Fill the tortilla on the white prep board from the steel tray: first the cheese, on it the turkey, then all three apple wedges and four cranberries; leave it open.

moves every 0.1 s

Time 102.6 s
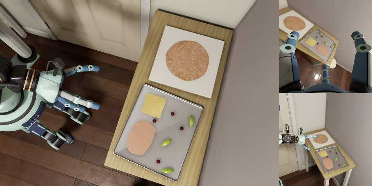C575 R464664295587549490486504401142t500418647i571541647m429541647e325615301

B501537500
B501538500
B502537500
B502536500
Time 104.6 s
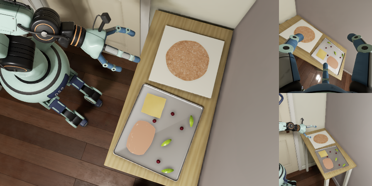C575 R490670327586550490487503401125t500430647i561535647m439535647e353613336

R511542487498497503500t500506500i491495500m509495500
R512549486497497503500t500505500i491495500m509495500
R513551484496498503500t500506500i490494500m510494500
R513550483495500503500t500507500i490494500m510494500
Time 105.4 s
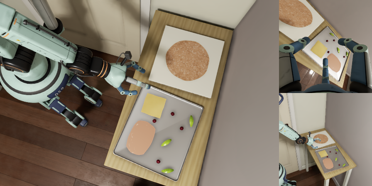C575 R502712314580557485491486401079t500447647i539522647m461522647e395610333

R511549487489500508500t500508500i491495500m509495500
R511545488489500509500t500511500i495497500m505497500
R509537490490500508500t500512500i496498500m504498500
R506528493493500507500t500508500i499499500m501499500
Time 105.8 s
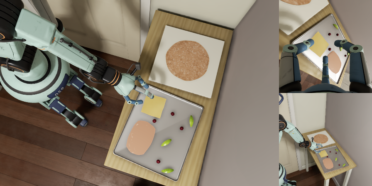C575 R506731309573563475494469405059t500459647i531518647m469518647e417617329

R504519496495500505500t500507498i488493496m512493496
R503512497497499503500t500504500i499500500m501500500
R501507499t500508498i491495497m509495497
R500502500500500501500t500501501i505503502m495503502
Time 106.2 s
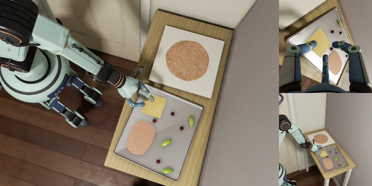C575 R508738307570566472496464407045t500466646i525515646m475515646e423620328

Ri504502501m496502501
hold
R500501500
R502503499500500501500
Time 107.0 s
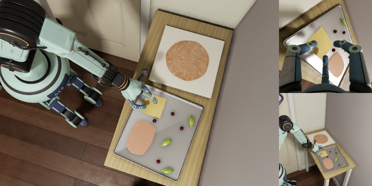C575 R511743306566570473498466406051t500466647i529517647m471517647e428623327

R505516498501500503500
R502513499
R501511500
R501508500
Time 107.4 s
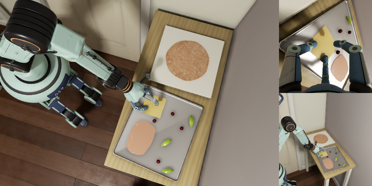C575 R512749306564572474499467406051t500466647i529517647m471517647e433626326

R500505500
hold
Rm498499500
hold
Rt500498501m497499501
Rt500503501i496498500m502496501
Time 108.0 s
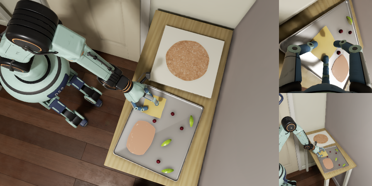C575 R512749306564572474499467406050t500468646i529517647m472518646e433626326

R499503499500501500500t500504501m502497501
R499502500501502500500t500504500i496498500m503496500
R499502500t500506500i496498500m504496500
R499503500500500500500t500506500i496498500m504496500
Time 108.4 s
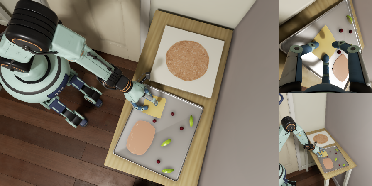C575 R512749306564572474497468405042t500472647i525514647m475516647e433626326

Ri496497500m504496500
R499503501t500506500i496497500m504495500
R498503501t500506500i496497500m504495500
Rt500505500i496498500m504495500
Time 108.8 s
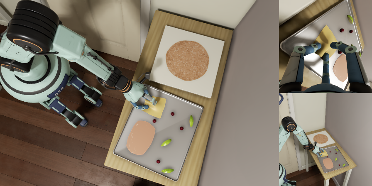C575 R511750306564572474498468405029t500479647i520511647m481513647e434627326

R498503500t500505500i495498500m504495500
R498503501t500505500i495498500m504496500
Rt500505500i495498500m504496500
R499503501t500505500i496497500m503496500
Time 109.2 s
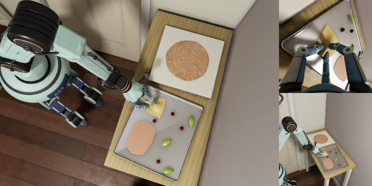C575 R511750306564572474498468405017t500486647i515509647m487510647e434627326

R498503500t500505500i495497500m504495500
R498503500t500505500i495497500m504495500
Rt500505500i494497499m504495500
Rt500505500i493496499m504495500
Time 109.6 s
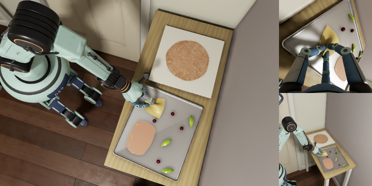C575 R510751306564572474497468405008t500491647i513507648m491508647e434627326

Rt500505500i493496499m505494500
R500501500t500501500i493496499m501496499
R500497500500500500500t500501499i491495498
R501493500t500506497i492496496m506493496
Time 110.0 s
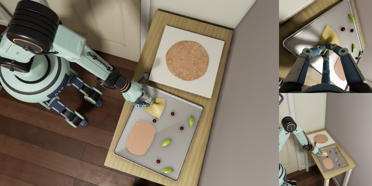C575 R510750307564572474497468405006t500490648i510505649m490508649e433626326

R502485500499500498500t500510496i489494493m511491494
R503478499498500495500t500512495i488493492m514491493
R505471498496499493500
R507467497495499492500
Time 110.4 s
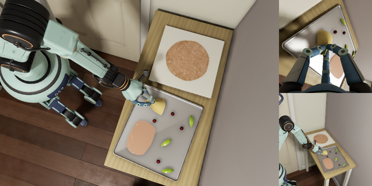C575 R512741306569567472496465406004t500492648i509506649m491507649e428623327

R509469496496499493500
R509474496497499494500
R507481497
R504489498499500499500
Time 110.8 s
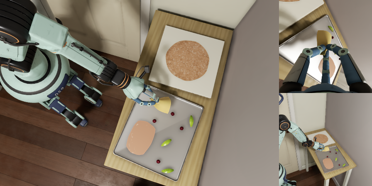C575 R515729305574560470494462408004t500492648i509506649m491507649e422619328

R502494499
R501498500
hold
hold
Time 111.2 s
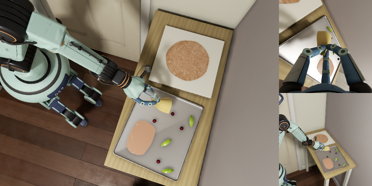C575 R516728304574560470494461408004t500492648i509506649m491507649e421619328

hold
hold
hold
hold
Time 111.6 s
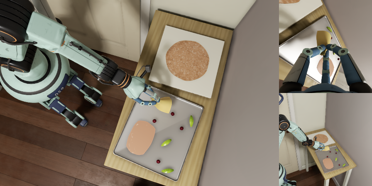C575 R516728304574560470494461408004t500492648i509506649m491507649e421619328

hold
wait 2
R503499503500500499500
R506498507499500498500
R512496514499498497500
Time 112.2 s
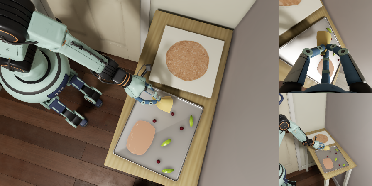C575 R517727306575558470493461408004t500492648i509506649m491507649e422619329

R518494521499496497500
R525492529499493498500
R530492535499490498500
R533494538500487499500
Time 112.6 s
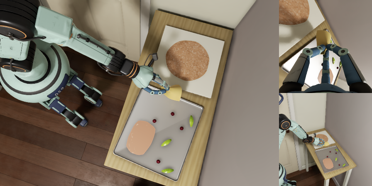C575 R527724318580555476501460409004t500492648i509505649m491507649e425620332

R535496541500486499500
R535498541500485500500
R536498542501485501500
R536499541501486502500
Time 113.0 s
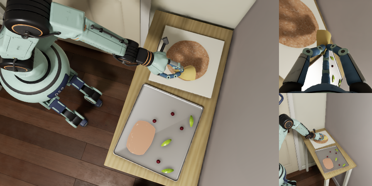C575 R542723337583556493520460411004t500492648i509506649m491507649e432624335

R535501540500487502500
R531502537500489502500
R526505533501492503500
R517511526
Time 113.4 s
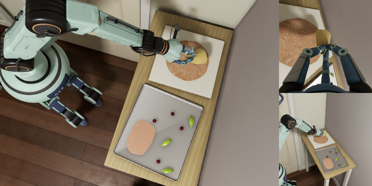C575 R555724353581559506535461415004t500492648i509506649m491507649e440630339

R508519521500498502500
R497526514
R489530507500500502500
R485530503500500503500
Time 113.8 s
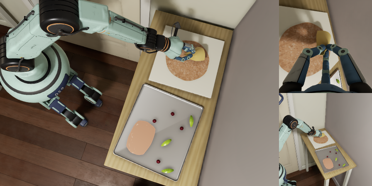C575 R555735360579561507537462415004t500491648i509506649m491507649e446635342

R485530500500500503500
R489526498500500503500
R494520497500500503500
R497514497500500503500
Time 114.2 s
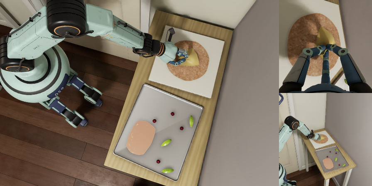C575 R550746359576565507539463416004t500491648i509505649m491507649e449638342

R499509497
R500504498
hold
hold
R501500500t500510495m512491493
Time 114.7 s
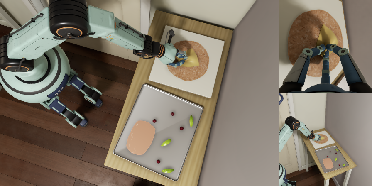C575 R550748359575566507540464415004t500492648i509505649m491507649e450639342

R503498500t500502497i496497495m504496495
R504496499t500486499i510506498m490504498
R505495499t500476498i520511498m480510498
R504495500t500475499i521513499m479512499
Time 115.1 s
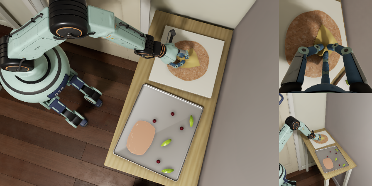C575 R551747358575566507540464415022t500480647i516509646m484509646e450639342

R502495501i515509500m485508500
R501492500t500494500i507504500m493504500
R500488499t500499500m498501500
R498482496
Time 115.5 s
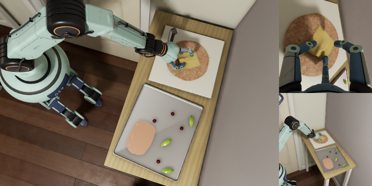C575 R552743358575566507540464415054t500465646i530517646m470517646e449637342

R494478491500502501500t500501500
R486479480500508500500
R479484471500513500500
R476490466499516500500
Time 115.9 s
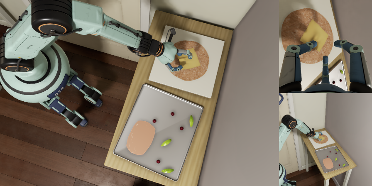C575 R546735350575566500531464412053t500465646i530517646m470517646e441630339

R476495466499517500500
R478498468500518500500
R479500470500519501500
R480501472499519501500
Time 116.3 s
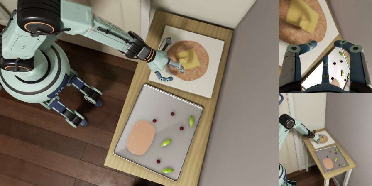C575 R537733335572566480507465407053t500466646i530517646m470517646e436626338

R481501473499519500500
R482500474499519500500
R483500474499519500500
R482501474500519500500
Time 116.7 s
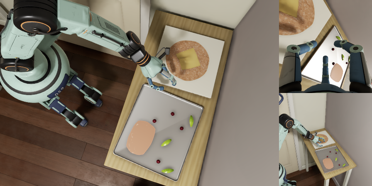C575 R529733323564566461481464409053t500466646i530517646m470517646e434625338

R482501474500518500500
R482501474499518500500
R482501473499519500500
R482502473500519501500
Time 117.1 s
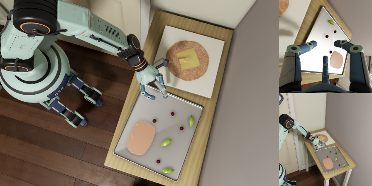C575 R521734311551566445457464417053t500466646i530517646m470517646e434625337

R481502471500519501500
R480503468499518500500
R478505467499518500500
R477508465499517500500
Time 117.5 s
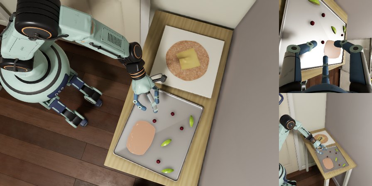C575 R512735297534566433436464432053t500466646i530517646m470517646e436627334

R477509466500514500500
R480510471500508500500
R484509477
R489507484
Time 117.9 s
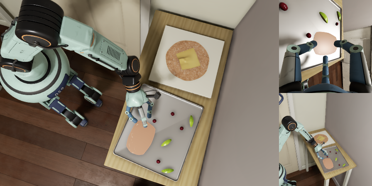C575 R503739284525566429428464441053t500466646i530517646m470517646e437628329

R494505491
R497503497
R499501499
hold
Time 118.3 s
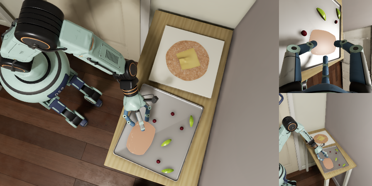C575 R501741281525566429428464441053t500466646i530517646m470517646e437628328

hold
R501503497502501501500
R502506494503502501500
R503509491505504501500
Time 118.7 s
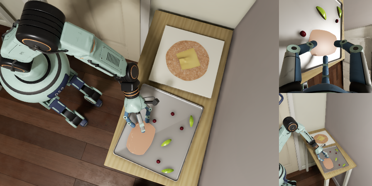C575 R502743279523568431427465442053t500466646i530517646m470517646e437629327

R503511491506504502500
R502513493504502502500
R501513496
R501510498
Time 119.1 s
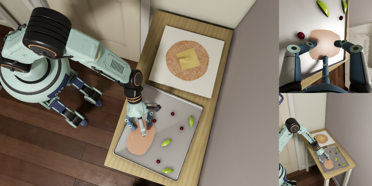C575 R503748277519572434426466442053t500466646i530517646m470517646e441632325

R501507499
R500503500
hold
R500501500500501500500
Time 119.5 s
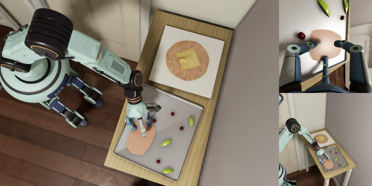C575 R503749277520572434426467442053t500466646i530517646m470518646e442633324

hold
Rt500498501
Rt500503501i496498501m503497501
R500502500500500499500t500504500i496498500
R499504501501501499500t500505500m504497500
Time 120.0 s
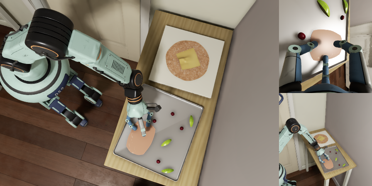C575 R503749277520572434425468443048t500469647i528516647m473517647e442633325

Rt500505500i495497500m504497500
R500503501500501500500t500504500m504496500
R500503501t500504500i496497500
R499503501t500504500i495497500m504496500
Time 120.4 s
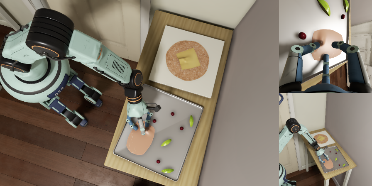C575 R503750277519572434424468443038t500474646i523514647m478516647e442633325

R499504501t500504501i495497500m504495500
R500504502t500504501m504495500
R500504502t500504501i495497500m504495500
Rt500505500i495497500m504495500
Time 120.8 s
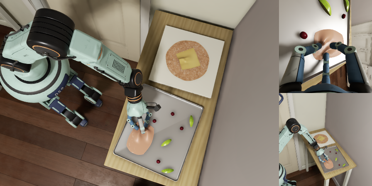C575 R503750278519572434424468443026t500480646i518511647m483513647e442633325

R499504501t500505500i495497500m504495500
R499504501t500504500i495497500m504495500
R499504502t500504501i495497500m504495500
Rt500504501i495497500m504495500
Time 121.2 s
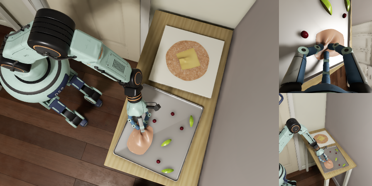C575 R503751279519572434424468444013t500487646i513507647m488510647e443634325

R499504501t500504501i495497500m504494500
Rt500505500i495497499m504494499
R499502500t500505500i495497499m504494499
Rt500505500i495497500m505494499
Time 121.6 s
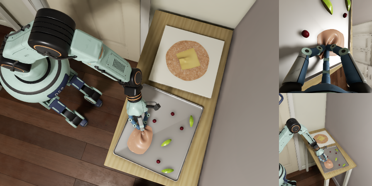C575 R502751279519572434424468443003t500492647i507504647m492508648e443634325

R500498499t500504500i495497500
R500492499t500500499i495497499m501495498
R500485498499500500500t500504498i496498498m504494497
R500478498497500499500t500508496i492496495m509492494
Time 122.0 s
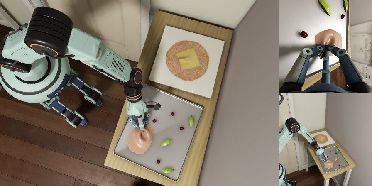C575 R502748279519572433424468444001t500491648i505503648m492507648e441632326

R501470496495499499500t500511495i490494493m513491493
R502464494493499499500
R503461490492499499500
R504460488491499499500
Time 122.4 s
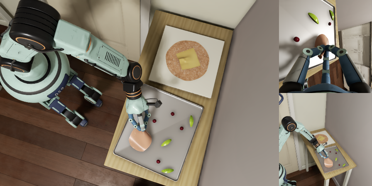C575 R503733276521565427424464446000t500492648i505503647m492507648e434626327

R504465487493500499500
R503472489496500499500
R502481491
R501488495499500500500
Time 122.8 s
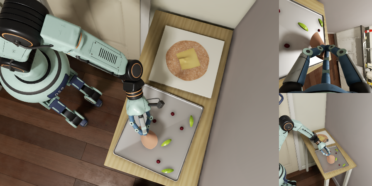C575 R505720271523560423424462448000t500492648i505503647m492507648e428623327

R501495498
hold
hold
hold
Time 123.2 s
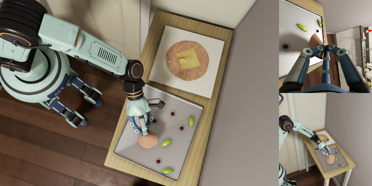C575 R505719270522560423424461448000t500492648i505503647m492507648e428622327

hold
hold
hold
hold
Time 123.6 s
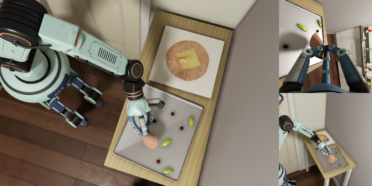C575 R505719270522559423424461448000t500492648i505503647m492507648e428622327

hold
hold
hold
hold
